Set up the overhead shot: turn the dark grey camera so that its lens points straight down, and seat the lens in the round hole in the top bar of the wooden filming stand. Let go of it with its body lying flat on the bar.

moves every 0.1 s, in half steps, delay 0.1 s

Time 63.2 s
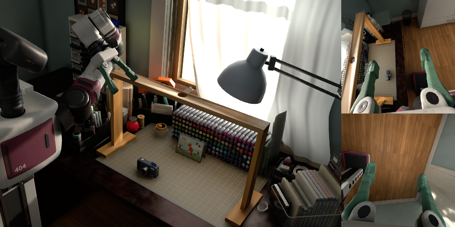C531 R385635354504595470439478424100e336615388 L478630512564569467454500411100e457623579

hold
R500496500 L500496500
R500488500e500488500 L500488500e500488500
R500476500e500476498 L500476500e506476499
R500464500e500464498 L500464500e504464499
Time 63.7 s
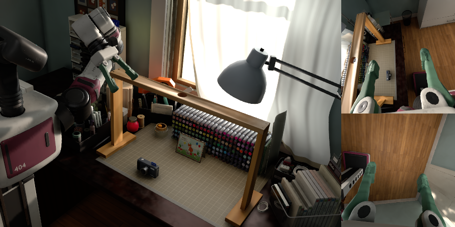C531 R385633354504595470439478424100e336613388 L478628512564569467454500411100e456622579

R500454500e501454504 L500456500e490456501
R500446500e504444512 L498446500e474450504
R500452500e501450508 L498450500e484454502
R498458502e500460500 L500458500e500460500
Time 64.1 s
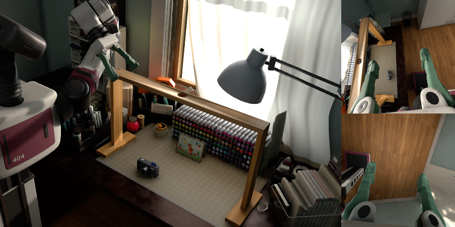C531 R385622354504595470439478424100e337603389 L478617512564569467454500411100e454612579

R500460500e500462498 L502462500e504462499
R502460498e500460500 L502460498e500460500
R502460498e500458500 L500458498e498458500
R500458500e500458500 L500458500e500458500
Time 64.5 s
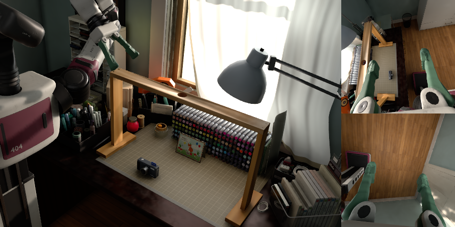C531 R385613354504595470439478424100e337594390 L478609512564569467454500411100e453603579

R498458502e500460500 L498460502e502460500
R500460502e500462500 L498462502e502462500
R500462500e500462498 L500462500e502462500
R500462500e500462498 L502460498e502460500
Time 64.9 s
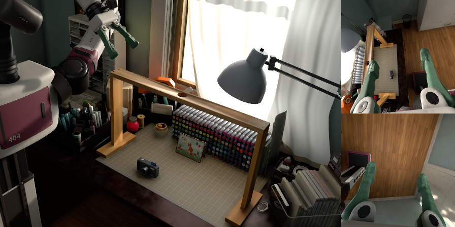C531 R385604354504595470439478424100e337585390 L477600512564569467454500411100e453594579

R502460500e500460498 L502460498e502458500
R500460498e500460498 L500460500e504460499
R500462500e499464496 L500462500e508462499
R500472500e496474488 L500470500e524468497
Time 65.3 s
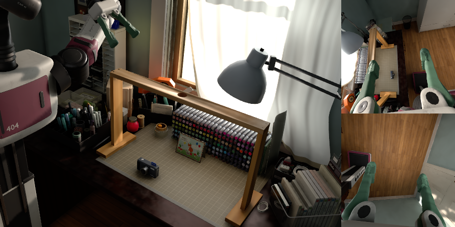C531 R385595354504595470439478424100e337576389 L478591512564569467454500411100e454585579

R500482500e498486488 L500482500e522480497
hold
hold
hold
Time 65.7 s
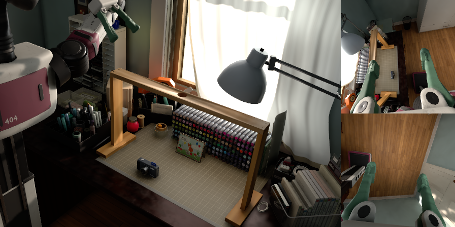C531 R385592354504595470439478424100e336572387 L478588512564569467454500411100e458580579

L498498502
hold
L503500495498500502500
L513500480493500509500
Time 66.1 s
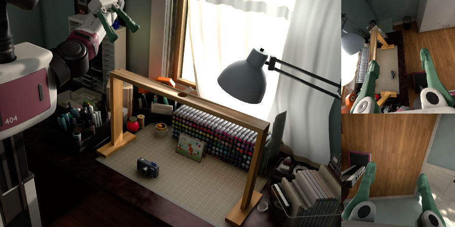C531 R385592354504595470439478424100e336572388 L478588512564569467454500411100e457580579

L525502464488502518500
L537504450483502525500
L544508441480498529500
L548512439478496529500
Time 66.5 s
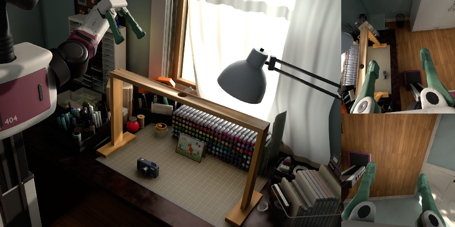C531 R385592354504595470439478424100e336572388 L484588503553575459455484412100e458578577

L546516439478496529500
L544518441476494528500
L544520441473494526500
L540522440473494526500
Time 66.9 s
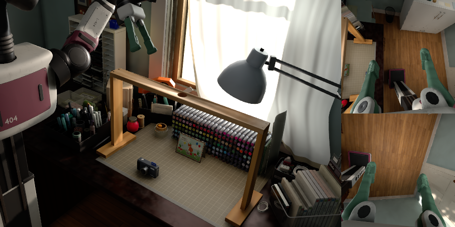C531 R385592354504595470439478424100e336572388 L494593490537577449465460415100e457572573

L536522440473494526500
L530520443471492524500
L527518448469492523500
L523514452469492521500
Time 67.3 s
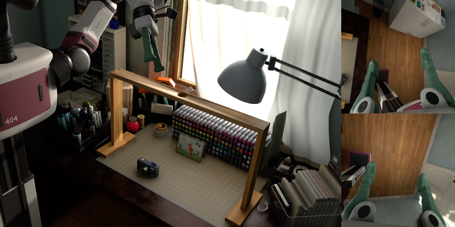C531 R385592354504595470439478424100e336572388 L502598478525572435480439424100e460567567

L522510456469490521500
L519506461468488519500
L519502467468488519500
L520500473468486519500
